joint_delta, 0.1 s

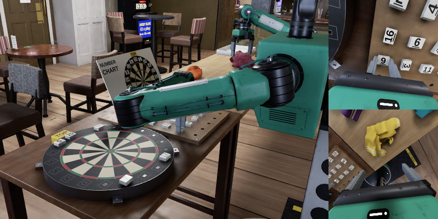R joints 104 91 -78 121 -76 112 -118, 393 -481 257, -1 0 -100, -48 -88 0, 110. L joints 76 31 -89 119 75 -90 91, 456 66 16, 0 -1 -100, 5 -100 1, 33. Torso joints 575. Base. Camera -64 1085 545, 47 -80 -37, -86 -52 2

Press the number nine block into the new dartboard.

L510500510505515490504467 B500500500
